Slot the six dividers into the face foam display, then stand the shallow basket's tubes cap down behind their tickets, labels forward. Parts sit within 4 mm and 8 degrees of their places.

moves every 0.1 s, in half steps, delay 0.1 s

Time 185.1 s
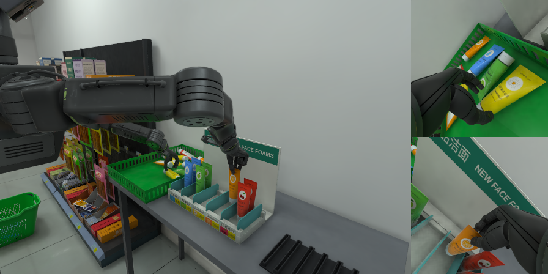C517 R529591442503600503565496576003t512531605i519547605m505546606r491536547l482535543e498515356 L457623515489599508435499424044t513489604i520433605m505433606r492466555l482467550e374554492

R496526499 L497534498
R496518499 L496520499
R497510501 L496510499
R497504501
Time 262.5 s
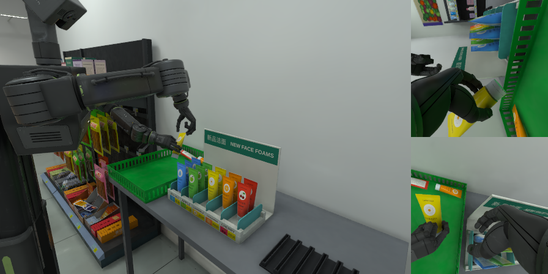C517 R476568494464593502590534526032t512517605i520562605m506561606r492533555l482533550e476509411 L465598515567557547432522570033t513485605i520439605m506438605r491464547l482465543e363542545

L497494449531536494500
L497494449531538494500
L497494449531536494500
L497492449532536493500
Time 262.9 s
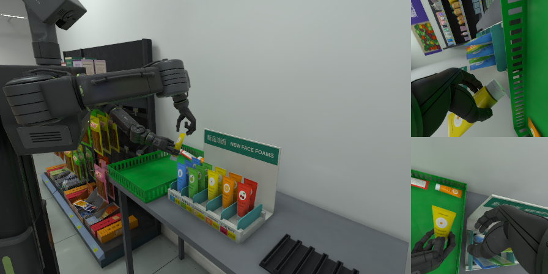C517 R476568494464593502590534526032t512517605i520562605m506561606r492533555l482533550e476508411 L465597506579546541450509586033t513485605i520439605m506438605r491464547l482465543e364543545

L497492449532536493500
L496494453531534494500
L497494459525530495500
L497496469518522498500
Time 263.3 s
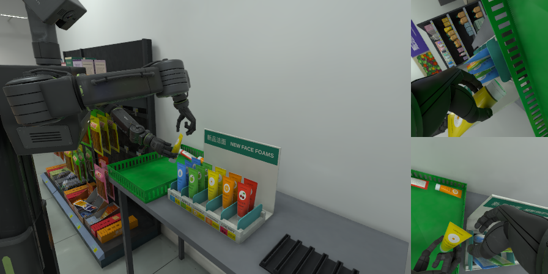C517 R476568494464593502590534526032t512517605i520562605m506561606r492533555l482533550e476508411 L465596498588536531469494595033t513485605i520439605m506438605r491464547l482465543e366543545

hold
hold
hold
L499498497
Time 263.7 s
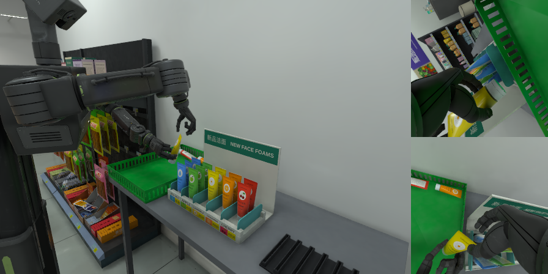C517 R476568494464593502590534526032t512517605i520562605m506561606r492533555l482533550e476508411 L465596495590534527476488596033t513485605i520439605m506438605r491464547l482465543e367542545

hold
R498500496t500504500i500498500m500496500
R490512500499500497500t500506500i500496500m500494500
R483526503497500493500t500506500i500496500m500494500e494522515
R479538505t500505500i500496500m500494500e495538518
R482540502t500505500i500496500m500494500
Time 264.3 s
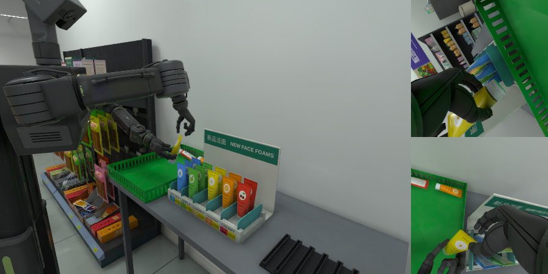C517 R475570495465594502591533526023t513522605i520558605m506556606r492533555l482533550e476510412 L465596495590534527476488596033t513485605i520439605m506438605r491464547l482465543e367542545

R487528498t500504500i500496500m500494499
R492514497t500505500i500495500m500494499
Rt500505500i500495500m500494500
Rt500505500i500495500m500495500
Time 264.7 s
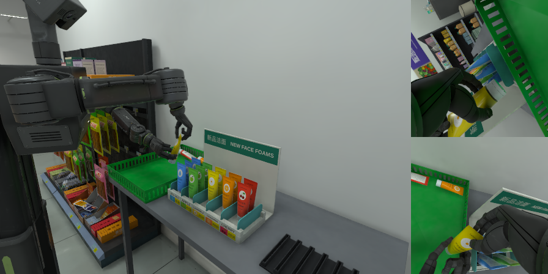C517 R473575495467594501591532526012t513527605i520553605m506549605r492533555l482533550e476514413 L465596495590534527476488596033t513485605i520439605m506438605r491464547l482465543e368542545

Rt500502500i500495500m499500500
Rt500500499i500495500 Lt500478494i499510498m499512496
Ri500495500
Rt500504499i500499500m500498499
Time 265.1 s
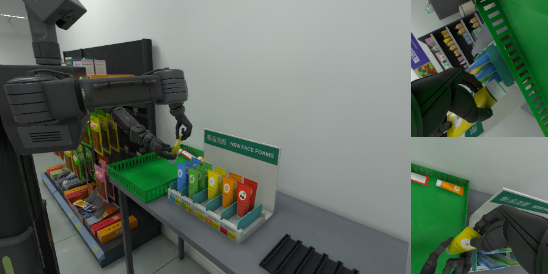C517 R473575495467594501591532526006t513529605i520548606m505548606r492533555l482533550e475514413 L465596495590534527476488596033t513485605i520439605m506438605r491464547l482465543e367542545

Rt501510498i499498499m500496499r500500499
Rt501516495i499496497m500494497r500500498l500500498
Rt502516495i498493497m500493497r500500497
Rm500492496l501500498 Lt500483497i500508499m499509498
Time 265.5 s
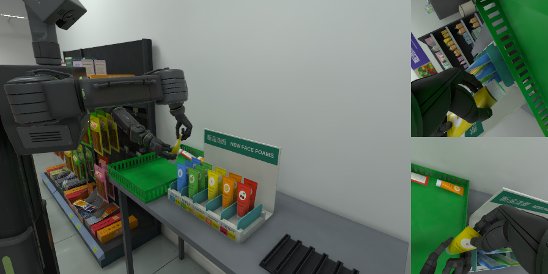C517 R473575495467594501591532526004t513531605i520547605m505547605r492533554l482533549e475514413 L465596495590534527476488596033t513485604i520439605m505438605r491464547l482465543e367542545

Rr500500498l501500498 Lt500494499i500503499m500503499
Rr500500498 L497496498t500501500i500499500m500499500
Rr500500498l500500498 L495496497t500501500
L492496494t500501500i500498500m500498500
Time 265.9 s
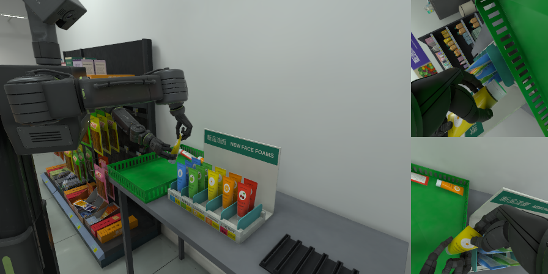C517 R473575495467594501591532526003t513531605i520547605m506547605r492533551l483533546e475514413 L465596495590534527476488596036t513486605i521438605m505437606r491464547l482465543e367542545

Rt501514495r500500498l500500498 L480492491t500502500i500497500m500498500
R499496494 L465488490t500504500i500496500m500496500r500501501l500500501
R500492490501498498500 L456486501493492500500t500502500l500501503
R504484481501496496500r500501499l500501499 L455488515487482498500t499501500i499498500r500501505
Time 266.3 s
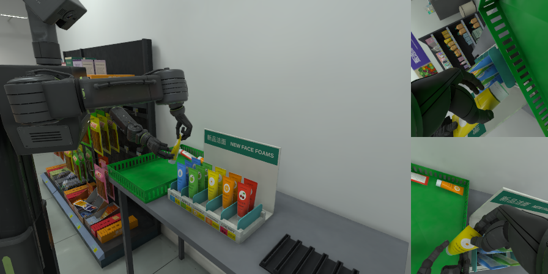C517 R473575495467594501591532526003t513531605i519547605m506547605r492533549l482533544e476514413 L460594494590535527475489596043t513490605i521434605m505433606r491465548l481465544e364540545

R508468464502492494500e516472467 L472496534481472499500t499499500r500501504l501501504
R514452444501486491500e518440449 L489504548477466498500l500500503
R519434423504482488500r499501499l500501499e517410429 L504510557474462499500r500501503
R525424408505478486500e516406407 L509512560474462499500l500500501
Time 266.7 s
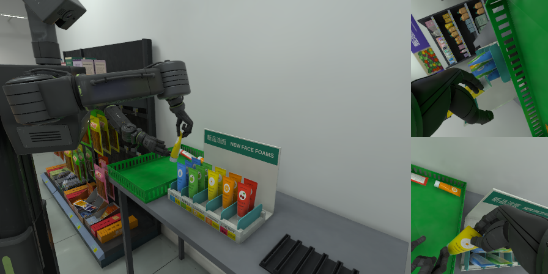C517 R475570489471596500591527531003t513531605i519547605m506547605r492534548l482534544e478509408 L456594501585538537460500592043t512489605i520433605m505432606r491466552l481466548e360538545

R526416399503478485500e513414394 L508512562474460499500r500501502l501500501
R526412396503476485500e502414389 L507512561474460499500r500500502
R526412396503476485500r500501499l500501500e495426385 L507514563474460499500
R525412398503476485500e491442379 L508514562474462499500l500501501
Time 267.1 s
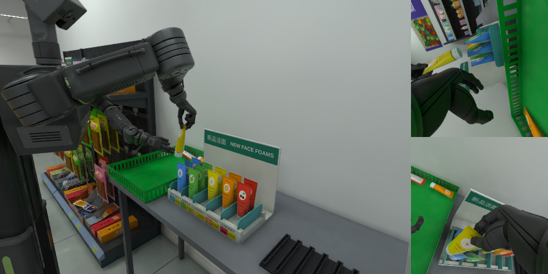C517 R481554470481598500587517546003t513531605i519547605m506547605r491535548l482535543e480490385 L458597514574546550438516577043t512489605i520433605m505432606r491467555l482466549e359539545

R526412396503476485500e489462376 L510514563474462499500
R528412397503476485500e484472372 L510512563474462499500
R529412396504476483500 L508512562474462499500
R526414396504476483500 L508512562474462499500
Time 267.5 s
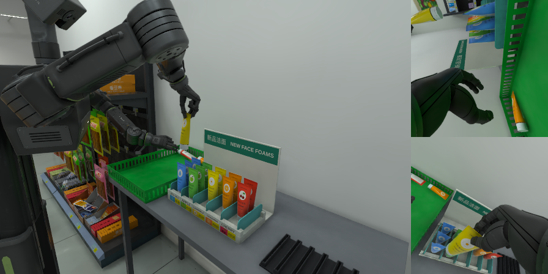C517 R485541455489599501582509556003t513531605i519547605m506547605r491536547l482535543e479485369 L459600524563553557424526560043t512489605i520433605m505432606r491467555l482467550e359540545

R526416396504476483500 L507512563474462499500
R526426399503476485500 L509512565474460499500
R529454413502478487500 L509512565474460499500e516504501
R528488432501482488500 L510512563474460499500
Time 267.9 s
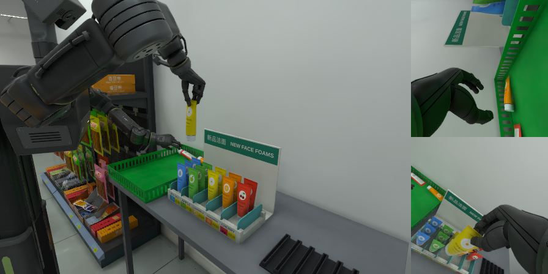C517 R491527436500600503573498569003t513531605i519547605m506547605r491536547l482535543e472487343 L461603537548563561412535533043t512489605i520433605m505432606r491467555l482467550e361542544

R522534462501488491500 L510512566474462499500
R519568487 L509514567474462499500
R515588503 L509514567474462499500
R513596509 L508512566474462499500
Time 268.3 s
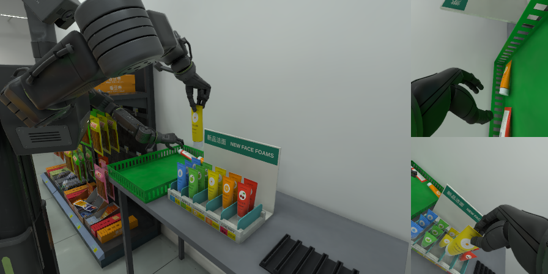C517 R495533432503600504569495572003t513531605i519547605m506547605r491536547l482535543e472491337 L462605547536572560408539509043t512489605i520433605m505432606r491467555l482467550e363542545

R511598512 L508512566474462499500
R509598511 L509510565474462499500
R509598511i499494498m498491496r500501500 L509512565472462498500
R509598511e521540522 L509512565474462499500
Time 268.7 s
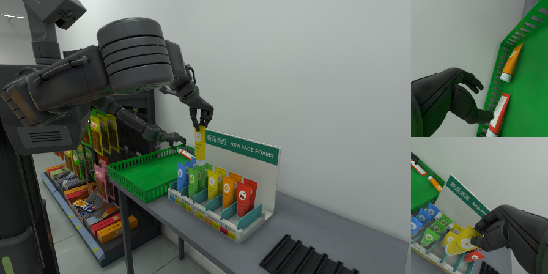C517 R498553434503600503569495572003t513531605i519547605m506547605r491536547l482535543e477501340 L463609560522582553410538479043t512489605i520433605m505432606r491467555l482467550e367545544

R512598511e520540524 L509510567474462499500
R512596511i499493497m500493496 L509512567474462499500
R511596512 L508510569474462499500
R509596511 L508512566474462499500
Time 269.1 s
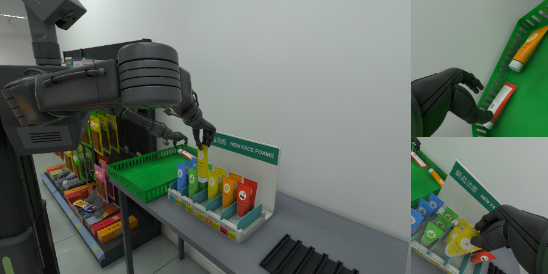C517 R500568437503600503569495572003t513531605i520547605m504546605r491536547l482535543e480506344 L465611571513589544417534456043t512489605i520433605m505432606r491467555l482467550e370546544

R509590508 L508512566474462499500
R509580508e512542521 L509512565474462499500
R505560506 L506510558477466498500
R502540504 L504506547481472499500
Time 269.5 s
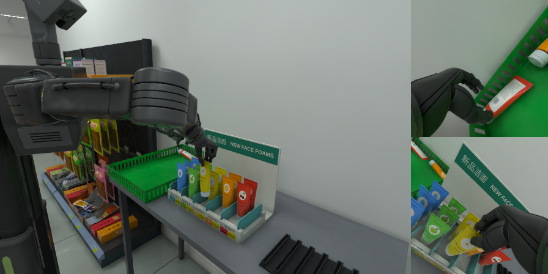C517 R502583439503600503569496573003t513531605i520547605m505546605r491536547l482535543e482515348 L466614582505595531430525433043t512489605i520433605m505432606r491467555l482467550e377548543

R502520501 L502504528
L499500512496492499500
R499500497
L498496499
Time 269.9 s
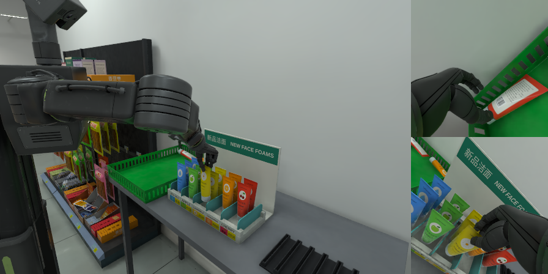C517 R502587439503600503569495572003t513531605i520547605m505546605r491536547l482535543e483518349 L466615587502597525437521425043t512489605i520433605m505432606r491467555l482467550e381549542

hold
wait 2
R498502499500496500500 L498506499502500501500
R498506499500494500500t500514495i499494498 L497518501502500504500
R497516501500492500500 L498532503504502505500e523512492
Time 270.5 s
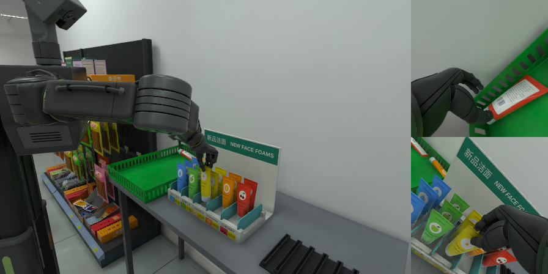C517 R502587439503600503568495573003t513531605i520547605m505546605r491536547l482535543e483518349 L466615587502597525437521425043t512489605i520433605m505432606r491467555l482467550e382550542

R497524501500492500500 L498540503503502507500
R498530499 L499536502
R498532499 L498530499
R499530497 L498518499502500501500
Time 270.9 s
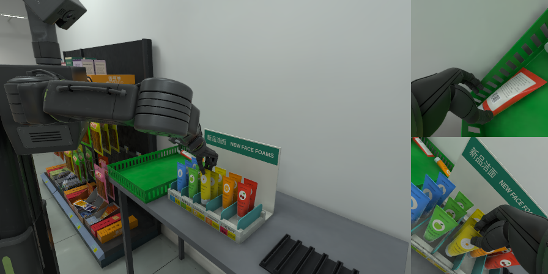C517 R502591440503600503565496576003t513531605i520547605m505546605r491536547l482535543e483520350 L466622588499596526436520426043t512489605i520433605m505432606r491467555l482467550e385552541

R497526498
R498520499 Lm500499500
hold
R501506498 L498498499m501498500
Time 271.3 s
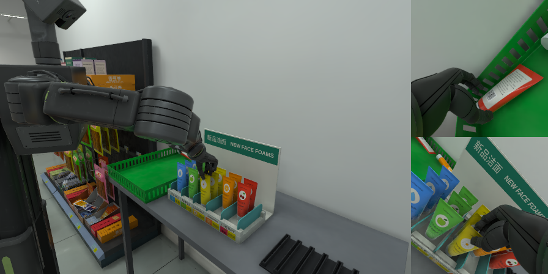C517 R502596440503600503565496576003t513531605i520547605m505546605r491536547l482535543e483523351 L466624588499596527436520426042t512489605i520433605m505434605r491467555l482467550e386553540

Lm501497500
hold
Lm500496500
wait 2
L501500498m500496500
Rt499513495 L501506498
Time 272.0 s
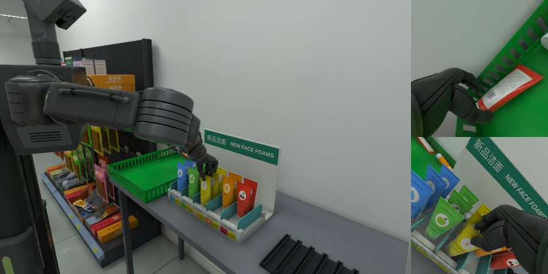C517 R502597440503600503565495576003t513531605i520547605m505546605r491536547l482535543e483524351 L466624588499596527436520426042t512489605i520433605m505434605r491467555l482467550e386553540

L501510498m500495500
L498512499
L498512499
L498514499
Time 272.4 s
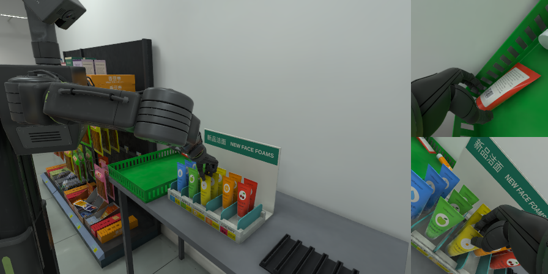C517 R502597440503600503565495576003t512531605i520547605m505546605r491536547l482535543e483524351 L466625588499596527436520426044t512489605i520433605m505431605r491467555l482467550e386554539

L498512496m501499501
L495512494
L494510491
R497500498 L492508490m500502500
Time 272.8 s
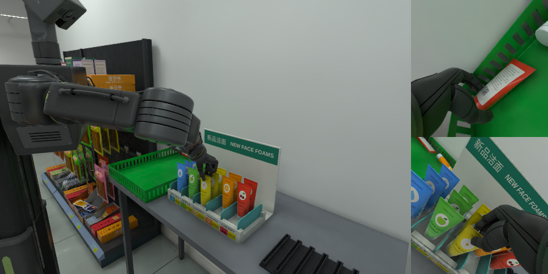C517 R502597440503600503565495576003t512531604i520547605m505546605r491536547l482535543e483524351 L466628588499596527436520426045t512489605i520433605m506430606r491467555l482467550e387555539

L491504489
L489500488m499502499
L489500488
L489500488
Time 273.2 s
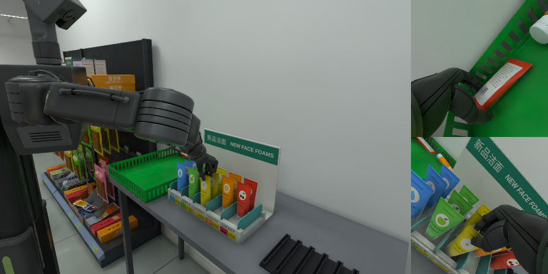C517 R502597440503600503565495576003t512531605i520547605m505546605r491536547l482535543e483524351 L465629586499596527436520426044t512489605i520433605m506432605r491467555l482467550e386556539

L488500489
L488498489
L491498492
hold
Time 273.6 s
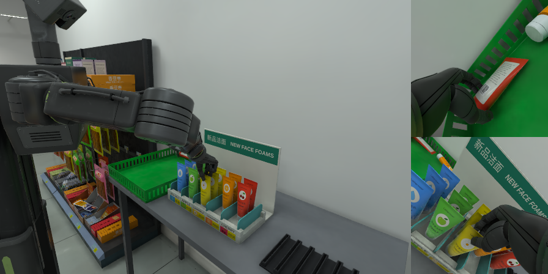C517 R502597440503600503565495576003t512531605i520547605m505546605r491536547l482535543e483524351 L463629585499596527436520426044t512489605i520433605m505432605r491467555l482467550e384555539

hold
hold
L499490497
L499478497
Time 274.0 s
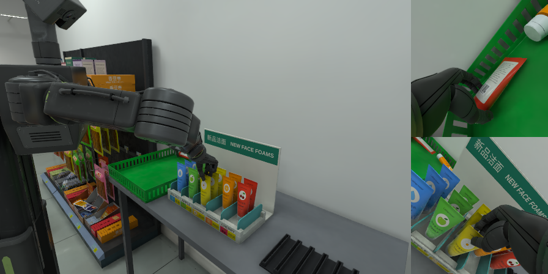C517 R502597440503600503565496576003t512531605i520547605m505546605r491536547l482535543e483524351 L463629584499596527436520426044t512489605i520433605m505432605r491467555l482467550e383555539

L498462499
L498450499
L498452499
L499460497
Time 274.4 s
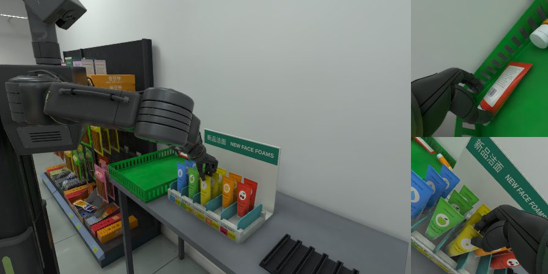C517 R502597440503600503565496576003t512531605i520547605m505546605r491536547l482535543e483524351 L463623584499596527436520426044t512489605i520433605m505432605r491467555l482467550e381553541

L499476497
hold
hold
hold
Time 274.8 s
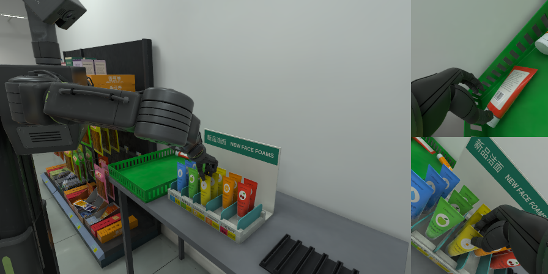C517 R502597440503600503565496576003t512531605i520547605m505546605r491536547l482535543e483524351 L463620584499596527436520426044t512489605i520433605m505432605r491467555l482467550e380551542

L500494500493494503500
L502490501487486505500
L506486502479478510500
L506482502475474512500
L508482503471470514500
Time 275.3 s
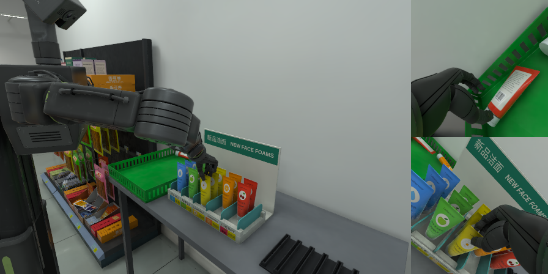C517 R502597440503600503565495576003t512531605i520547605m505546605r491536547l482535543e483524351 L463618585493598518442511419044t512489605i520433605m505432605r491467555l482467550e384550542

L506480502469470513500
Ri499493497 L507484500472474512500
L506486499476478510500
L503490499485486507500
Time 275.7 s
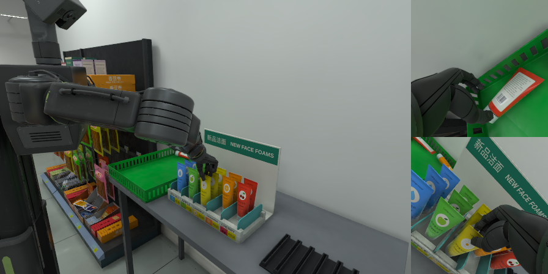C517 R502597440503600503565496576003t512531605i520547605m505546605r491536547l482535543e484524351 L464616585485599501455494411044t512489605i520433605m505432605r491467555l482467550e390550541

hold
hold
hold
L495510497505498496500
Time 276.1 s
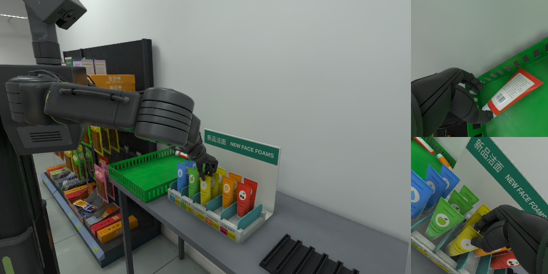C517 R502597440503600503565496576003t512531605i520546605m505546605r491536547l482535543e483524351 L464615585482598493461487409044t512489605i520433605m505432605r491467555l482467550e393549540

L496524495510494492500
L495540494511494491500e496514495
L495548494511494491500
L496550495
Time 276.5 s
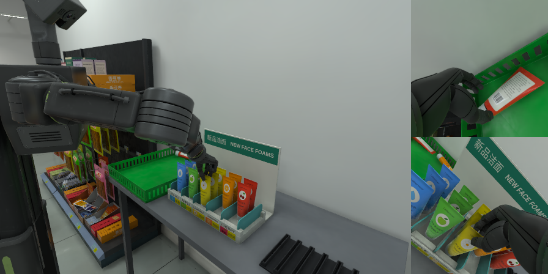C517 R502597440503600503565496576003t512531605i520546605m505546605r491536547l482535543e483524351 L464620584486599498463493407044t512489605i520433605m505432605r491467555l482467550e392551539

L498546496505498496500
L498540496
L497534498
L498522496
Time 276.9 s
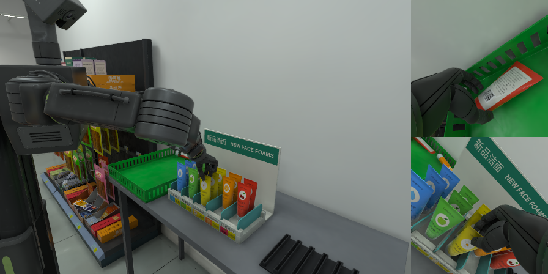C517 R502597440503600503565496576003t512531605i520546605m505546605r491536547l482535543e483524351 L464628584488599500464496407044t512489605i520433605m505432605r491467555l482467550e394554537

Rt501514496 L498508499
hold
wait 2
Rt501511496i499495498m500495497 L498498499t500497500i500503500m500502500
Rt500504499i500498499m500498499 L498500499t500495500i500505500m500504500
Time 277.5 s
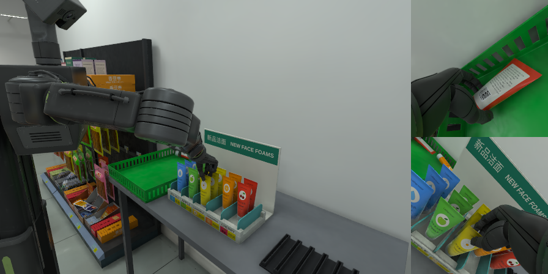C517 R502597440503600503565496576003t512531605i520546605m505546605r491536547l482535543e483524351 L464630584488599500464496407044t512489605i520433605m505432605r491467555l482467550e395556536

Rt500499500i500501500m500501500 Lm500505500
Rt500498500i500501500m500501500 Lt500496500i500505500m500504500
R498502496t500498500i500502500m500502500 Lt500501500i501500500m500504501
Rt500498500i500502500m500502500 Lm500504501
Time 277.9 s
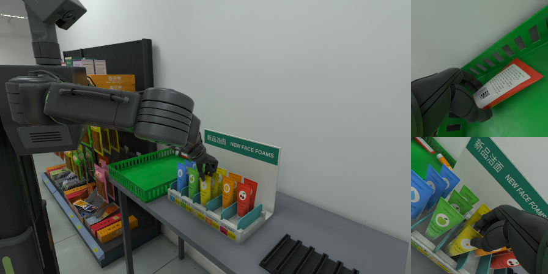C517 R502597440503600503565496576007t512529605i521548605m505548605r491536547l482535543e483524351 L464630584488599500464496407036t512486605i520437605m505437605r491467555l482467550e395556536

Rt500497500i500504500m500503500 Lt501498500i500501500m501500500
R497498498i500503500 Lt501488498i499506499m500502498r500499499l501500499
Ri500501500m500502500r500500502l500500502 Lt501480496i499509498m500506497r500500498l501500498
Lt502477495i499511498m499509497r500500497
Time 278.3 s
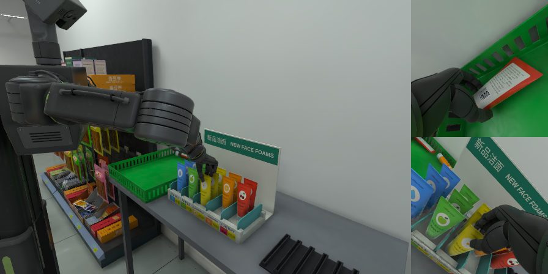C517 R502597439503600503565496576013t512526605i521551605m505551605r491536547l482535543e483524350 L464630584488599500464496407035t513486605i520437605m506438605r491466555l482467550e395556536

Lt502479495i499511498l501500498
Ri499500500r500500501l500500501 Lt502479495i499512498m500510498r500500498l501500498
Rt500501499r500497503l501498503 Lm500510497r500500498
R498490496t500496499i499505500m500505500r500499503l500499503 L498488496r500500498l500500498
